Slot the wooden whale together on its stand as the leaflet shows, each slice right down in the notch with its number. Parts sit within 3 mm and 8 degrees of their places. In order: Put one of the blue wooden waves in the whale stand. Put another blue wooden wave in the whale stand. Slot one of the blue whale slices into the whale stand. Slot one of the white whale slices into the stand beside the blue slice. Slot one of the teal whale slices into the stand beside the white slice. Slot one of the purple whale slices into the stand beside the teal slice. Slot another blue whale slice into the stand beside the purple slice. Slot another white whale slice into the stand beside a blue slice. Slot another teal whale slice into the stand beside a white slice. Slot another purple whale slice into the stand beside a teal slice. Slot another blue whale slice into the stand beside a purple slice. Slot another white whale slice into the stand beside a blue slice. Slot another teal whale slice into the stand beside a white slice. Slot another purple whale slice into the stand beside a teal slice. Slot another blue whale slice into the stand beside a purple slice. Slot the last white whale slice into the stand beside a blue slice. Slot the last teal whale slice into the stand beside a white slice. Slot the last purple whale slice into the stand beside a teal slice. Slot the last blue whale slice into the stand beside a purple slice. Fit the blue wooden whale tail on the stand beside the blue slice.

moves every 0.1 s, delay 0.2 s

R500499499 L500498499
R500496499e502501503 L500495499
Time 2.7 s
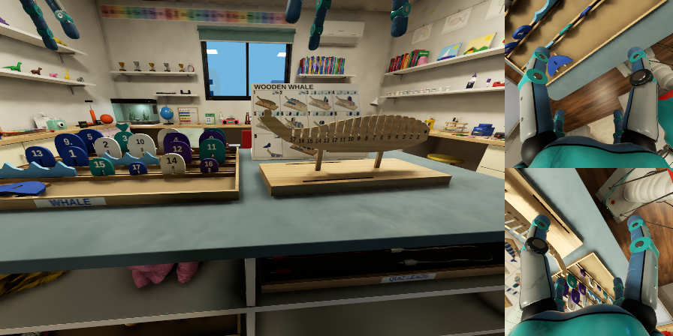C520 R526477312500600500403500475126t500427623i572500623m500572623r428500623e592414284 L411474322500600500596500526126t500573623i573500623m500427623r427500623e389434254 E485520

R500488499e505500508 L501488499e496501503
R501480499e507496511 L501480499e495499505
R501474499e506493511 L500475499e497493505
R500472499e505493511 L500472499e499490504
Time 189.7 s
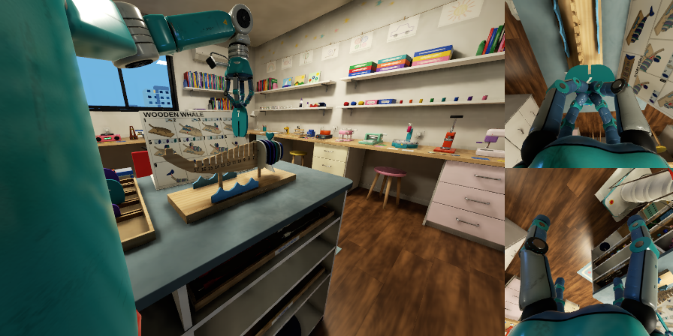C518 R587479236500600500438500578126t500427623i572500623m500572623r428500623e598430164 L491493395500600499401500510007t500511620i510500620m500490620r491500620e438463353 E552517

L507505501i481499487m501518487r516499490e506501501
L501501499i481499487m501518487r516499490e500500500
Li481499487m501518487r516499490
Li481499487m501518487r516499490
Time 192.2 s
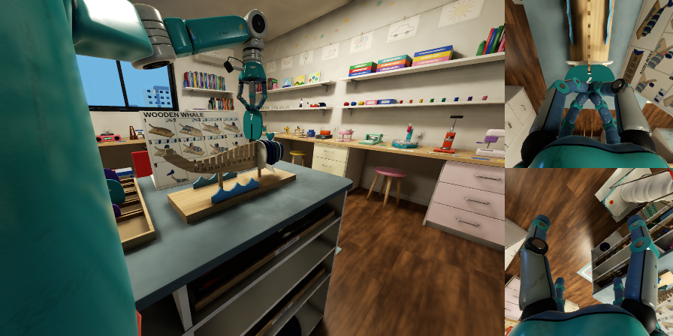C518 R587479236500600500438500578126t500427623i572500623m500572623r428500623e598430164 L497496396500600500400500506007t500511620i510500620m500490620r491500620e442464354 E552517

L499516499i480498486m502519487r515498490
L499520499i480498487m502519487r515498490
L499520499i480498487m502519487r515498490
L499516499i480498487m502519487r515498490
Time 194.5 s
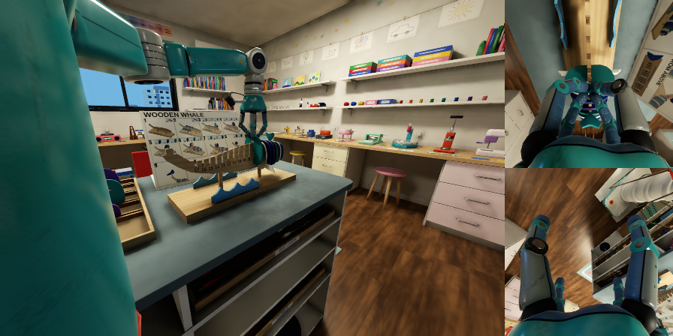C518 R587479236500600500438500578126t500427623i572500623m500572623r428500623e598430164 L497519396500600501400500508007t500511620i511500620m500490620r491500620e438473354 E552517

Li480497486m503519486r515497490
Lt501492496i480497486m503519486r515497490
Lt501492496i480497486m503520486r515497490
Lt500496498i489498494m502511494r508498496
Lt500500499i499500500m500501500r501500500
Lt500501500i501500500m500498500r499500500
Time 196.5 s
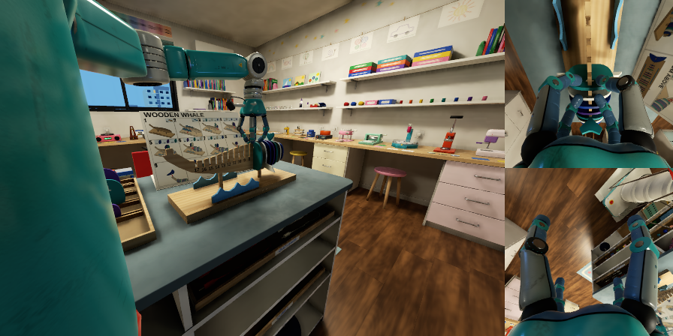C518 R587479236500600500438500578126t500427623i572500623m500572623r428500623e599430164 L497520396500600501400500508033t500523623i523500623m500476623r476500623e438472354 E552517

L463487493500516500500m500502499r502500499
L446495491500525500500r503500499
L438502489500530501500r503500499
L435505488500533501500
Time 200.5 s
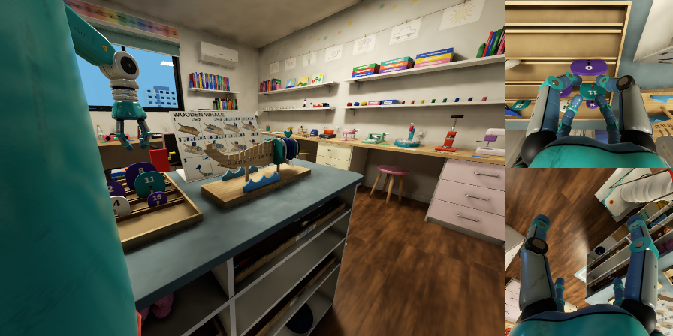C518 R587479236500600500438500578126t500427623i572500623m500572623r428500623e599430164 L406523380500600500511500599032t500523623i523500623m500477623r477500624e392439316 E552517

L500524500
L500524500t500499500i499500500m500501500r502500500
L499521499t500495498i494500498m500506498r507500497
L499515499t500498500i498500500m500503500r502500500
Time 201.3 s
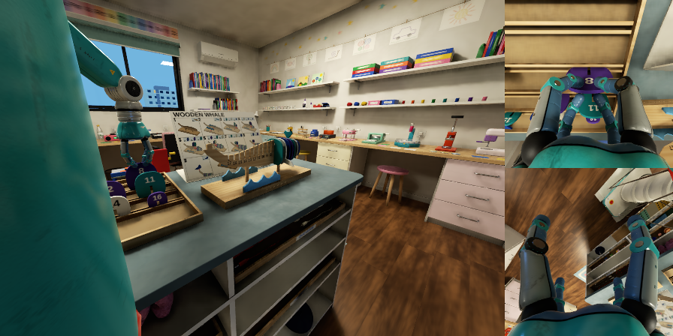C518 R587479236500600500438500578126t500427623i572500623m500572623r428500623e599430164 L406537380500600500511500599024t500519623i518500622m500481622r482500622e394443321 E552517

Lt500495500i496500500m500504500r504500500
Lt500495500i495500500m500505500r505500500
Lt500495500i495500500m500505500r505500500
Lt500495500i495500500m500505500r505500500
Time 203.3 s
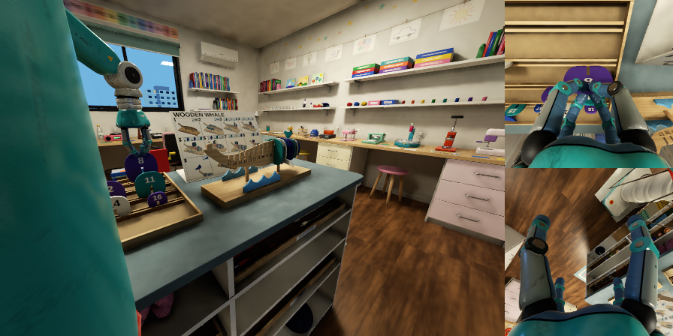C518 R587479236500600500438500578126t500427623i572500623m500572623r428500623e599430164 L409524381500600500510500600006t500509622i509500622m500490622r490500622e393439317 E552517

L548465510500474500500
L554474512500471499500
L558479512499470499500
L558481512499471500500
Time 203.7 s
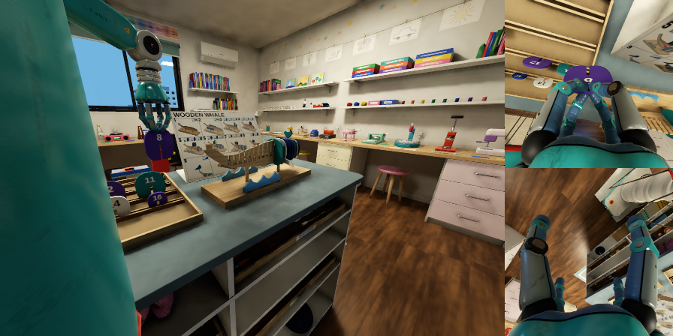C518 R587479236500600500438500578126t500427623i572500623m500572623r428500623e599430164 L429508385500600501474499597006t500509622i509500622m500490622r490500622e396441322 E552517

L559482512500470500500
L558482512500470499500
L559482513500470499500
L558482513500471500500e549534537
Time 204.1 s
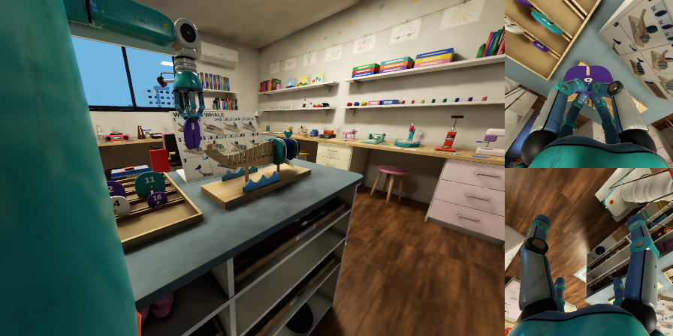C518 R587479236500600500438500578126t500427623i572500623m500572623r428500623e599430164 L455501391500600500436500577006t500509622i509500622m500490622r490500622e405455338 E552517

L560484512500470500500
L560488511500471500500e558508521
L559493511500471500500e559498514
L556495511501473500500e559495509
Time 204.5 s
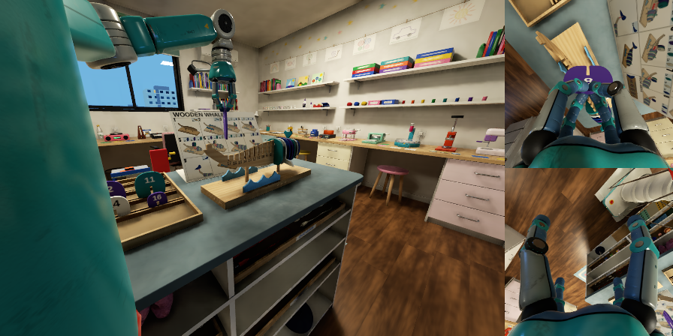C518 R587479236500600500438500578126t500427623i572500623m500572623r428500623e598430164 L480495396500600499409500542006t500509622i509500622m500490622r490500622e429465352 E552517

L549497509500477500500e551494502
L537497507500482500500e543493500
L520497504501489500500
L506498501
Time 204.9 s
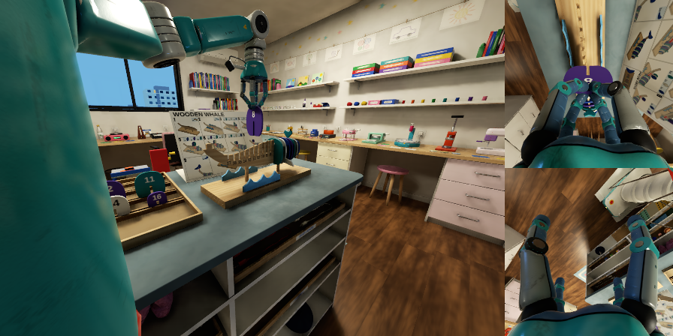C518 R587479236500600500438500578126t500427623i572500623m500572623r428500623e598430164 L501494401500600499400500508006t500509622i509500622m500490622r490500622e451462354 E552517

hold
hold
B501500500
B509500500
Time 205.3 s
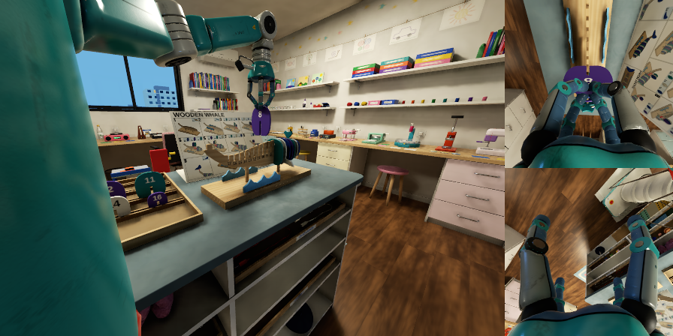C518 R587479236500600500438500578126t500427623i572500623m500572623r428500623e598430164 L503494401500600500400500505006t500509622i509500622m500490622r490500622e454462354 E552517

L499499500 B523500500
B531500500
Lt500484489i478501485m499522485 B528500500
B516500500
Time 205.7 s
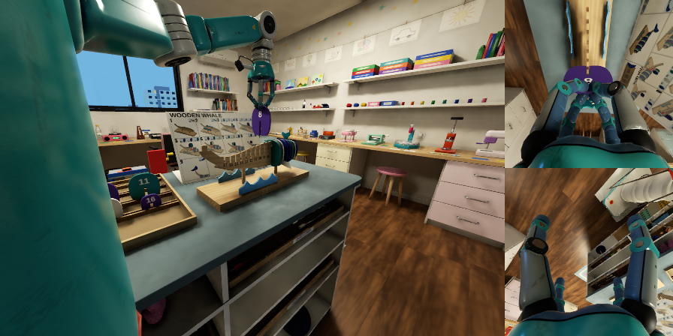C518 R587479236500600500438500578126t500427623i572500623m500572623r428500623e598430164 L503494401500600500400500505006t500509622i509500622m500490622r490500622e453462354 E552517

hold
hold
hold
hold
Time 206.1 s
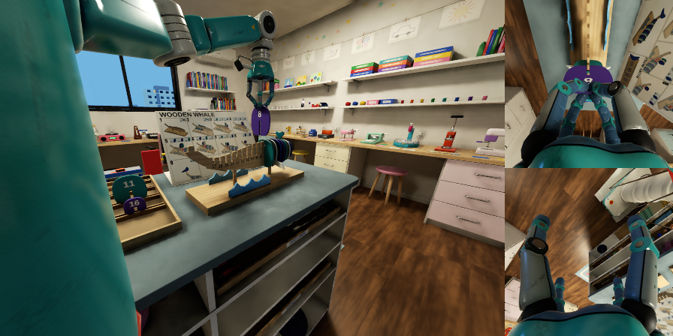C518 R587479236501600500438500578126t500427623i572500623m500572623r428500623e599430165 L503493401500600500400500505006t500509622i509500622m500490622r490500622e454462354 E552517

hold
hold
hold
hold
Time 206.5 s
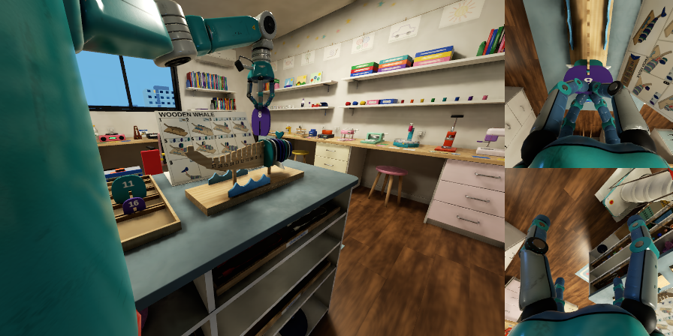C518 R587479236500600500438500578126t500427623i572500623m500572623r428500623e599430164 L503494401500600500400500505006t500509622i509500622m500490622r490500622e454462354 E552517

hold
hold
hold
hold
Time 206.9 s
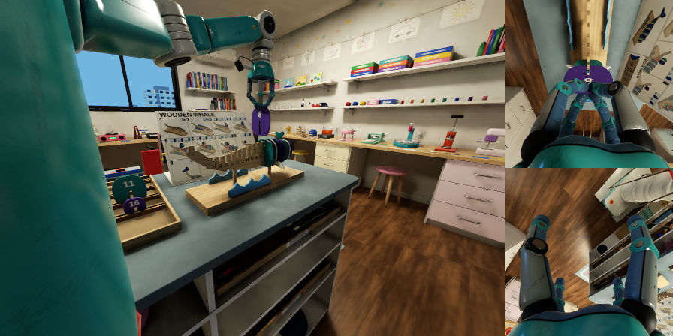C518 R587479236500600500438500578126t500427623i572500623m500572623r428500623e598430164 L503494401500600500400500505006t500509622i509500622m500490622r490500622e453462353 E552517

hold
L499503499
L499508498501500500500
L499509499
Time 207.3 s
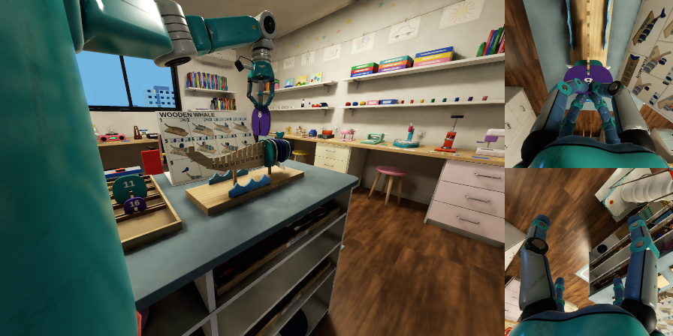C518 R587479236500600500438500578126t500427623i572500623m500572623r428500623e598430164 L503495401500600500400500505006t500509622i509500622m500490622r490500622e453463354 E552517

L499508499501500500500
L500510499
L499513499
L499518500
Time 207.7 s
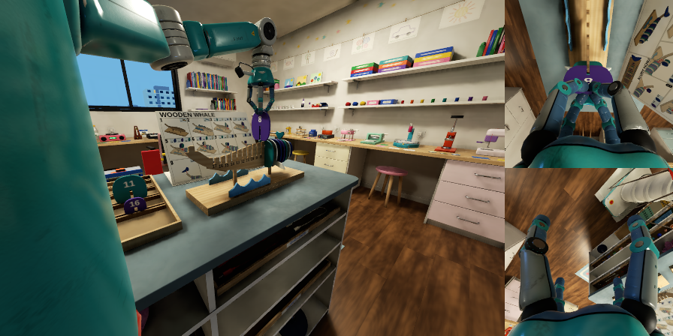C518 R587479236500600500438500578126t500427623i572500623m500572623r428500623e598430164 L503499401499600502400499505006t500509622i509500622m500490622r490500622e451465354 E552517

L499521500
L500518499
L499512499
L499506499
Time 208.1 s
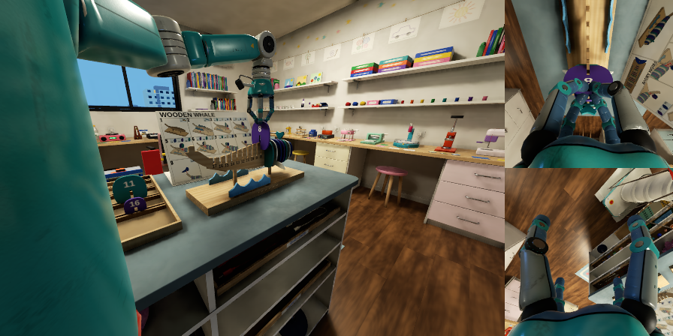C518 R587479236500600500438500578126t500427623i572500623m500572623r428500623e598430164 L503508401499600501400499505006t500509622i509500622m500490622r490500622e449468355 E552517

hold
hold
hold
hold
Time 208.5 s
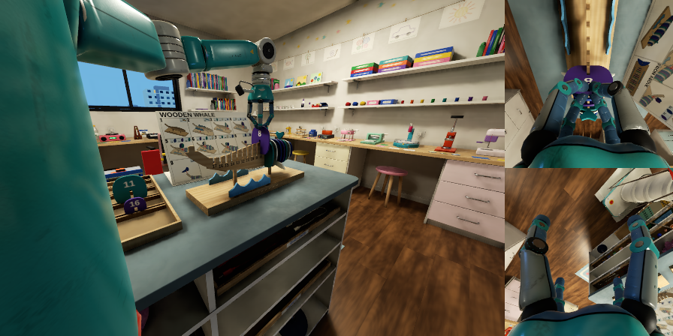C518 R587479236500600500438500578126t500427623i572500623m500572623r428500623e598430164 L503510401499600501400499505006t500509622i509500622m500490622r490500622e448469355 E552517

hold
hold
L500499500
L501500501i478501485m499522485r524501483
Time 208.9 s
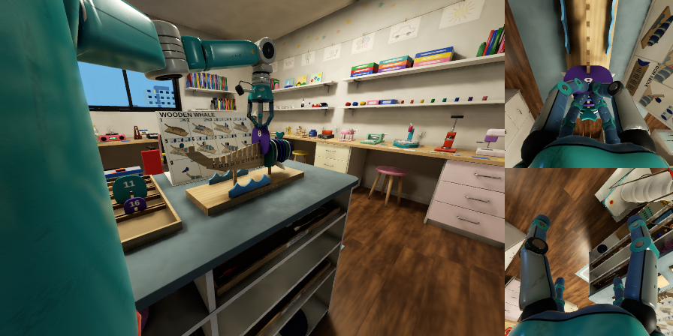C518 R587479236500600500438500578126t500427623i572500623m500572623r428500623e598430164 L503510401499600502400499505006t500509622i509500622m500490622r490500622e448469355 E552517

L501503501i478501485m499522485r524501483
L500506500i478501485m499522485r524501483
L499513499i478501485m499522485r524501483
L499519499i478501485m499522485r524501483
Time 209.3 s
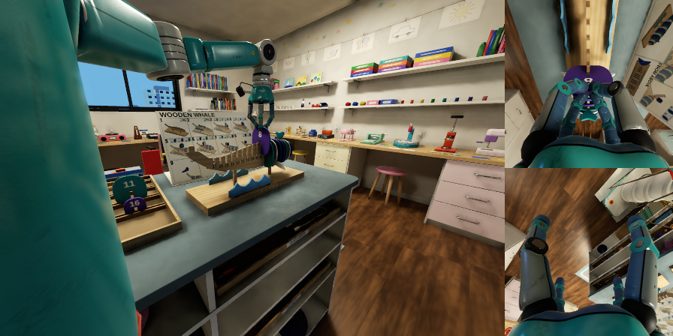C518 R587479236500600500438500578126t500427623i572500623m500572623r428500623e598430164 L503512402499600501400499505006t500509622i509500622m500490622r490500622e449470355 E552517

L499521500i478501485m499522485r524501483
L499518500501500499500i478501485m499522485r524501483
L499510499i478501485m499522485r524501483
Li478501485m499522485r524501483
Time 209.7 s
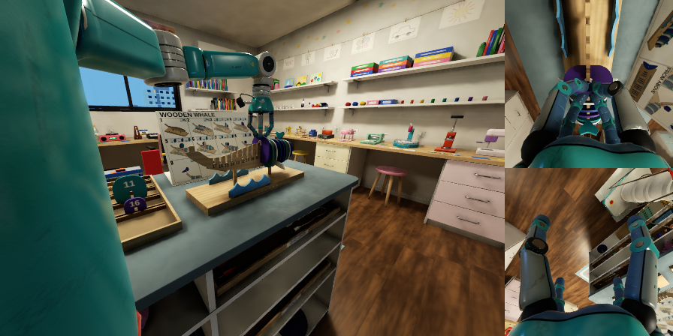C518 R587479236500600500438500578126t500427623i572500623m500572623r428500623e598430164 L503520401499600502400499505006t500509622i509500622m500490622r490500622e447474355 E552517

L500499500i478501485m499522485r524501483
Li478501485m499522485r524501483
Lt500488493i483501490m499517490r519501489
Lt500496498i494500497m500506497r507500497
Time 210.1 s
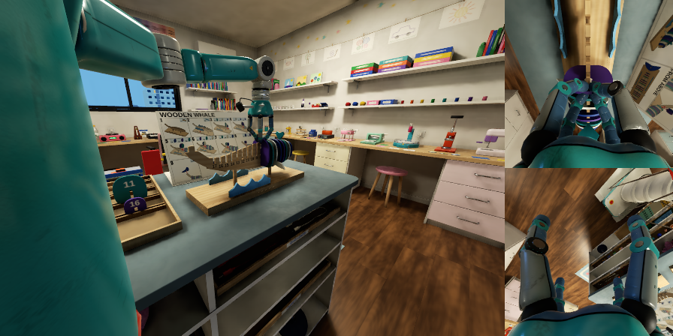C518 R587479236500600500438500578126t500427623i572500623m500572623r428500623e599430164 L503521402500600502400500505006t500509622i509500622m500490622r490500622e447474355 E552517

Lt500501500i501500500m500499500r499500500
Lt500502500i502500500m500498500r498500500
Lt500503499i503500499m500497500r497500499
Lt500503499i504500499m500496500r496500499
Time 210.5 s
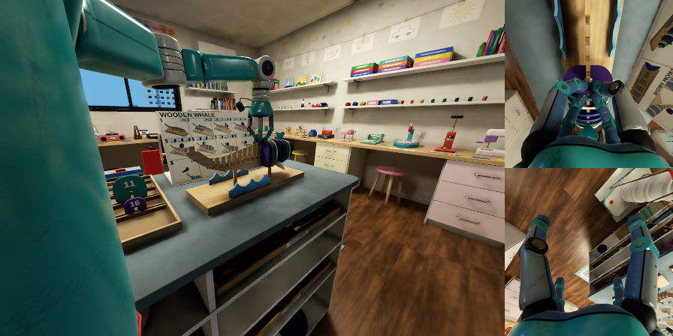C518 R587479236500600500438500578126t500427623i572500623m500572623r428500623e599430164 L503521402500600502400500505009t500511623i511500623m500489622r488500623e447474355 E552517

Lt500507500i507500500m500493500r493500500
Lt500507501i507500501m500494501
Lt500504501i504500501m500496501r496500501
Lm500497501r497500501
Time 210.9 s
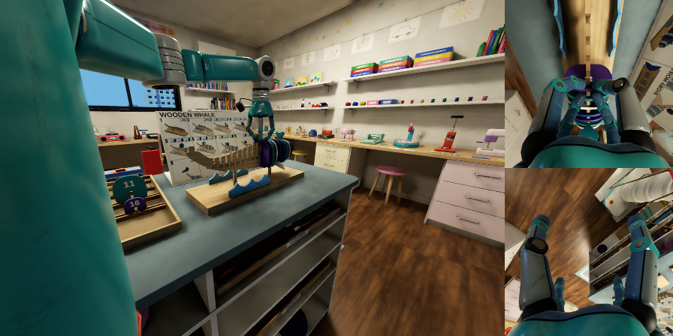C518 R587479236500600500438500578126t500427623i572500623m500572623r428500623e598430164 L503521401500600502400500505021t500518623i518500622m500484622r483500622e447474355 E552517

Lm500497501r497500501
L500498500m500496501r496500501
hold
Lm500496502r496500502
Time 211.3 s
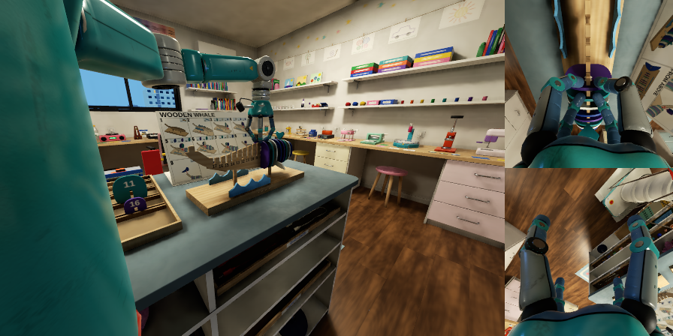C518 R587479236500600500438500578126t500427623i572500623m500572623r428500623e599430164 L503521401500600502400500505023t500519623i519500623m500483622r483500622e447474355 E552517

L500496500m500495502r496500502
L498488499
L493481499500501500500r496500501
L477483495500508500500m500499500r499500500
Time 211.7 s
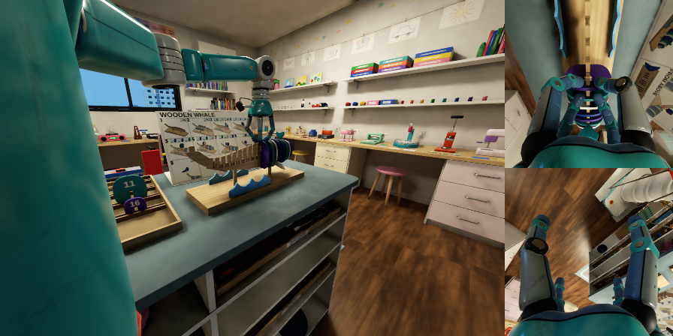C518 R587479236500600500438500578126t500427623i572500623m500572623r428500623e598430164 L503519401500600502400500505026t500519623i519500623m500480624r480500624e447473355 E552517

L460490491500516500500m500502499r501500499
L447499488499523500500r502500499
L442505487499528501500
L441507486499530501500
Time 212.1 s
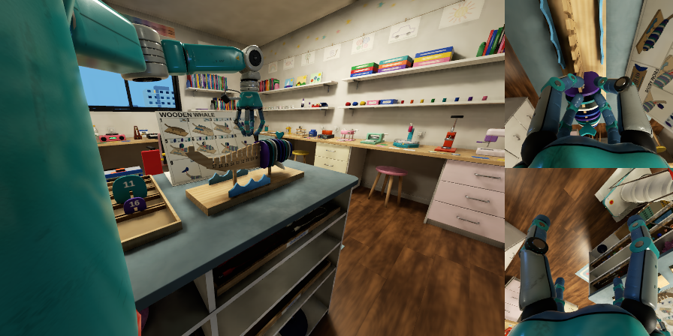C518 R587479236500600500438500578126t500427623i572500623m500572623r428500623e599430164 L488515398500600502404500526026t500519623i519500623m500480623r480500623e431469353 E552517

L440506486499530500500
L440506487500530500500
L440507487500531501500
L440507486499531501500
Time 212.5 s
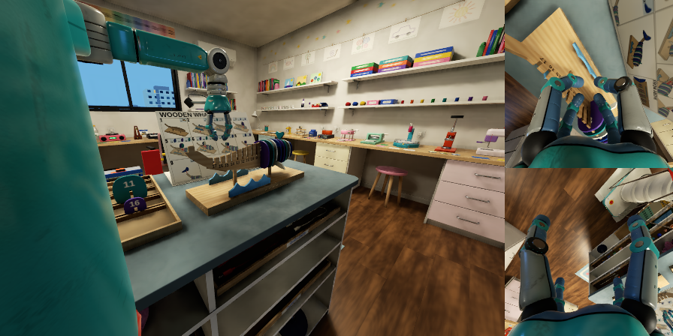C518 R587479236500600500438500578126t500427623i572500623m500572623r428500623e599430164 L462519392500600501424499566026t500519623i519500623m500480623r480500623e409460343 E552517

L441507486499530500500
L440507487500530500500
L441507487500530500500e484478472
L441507488499530500500
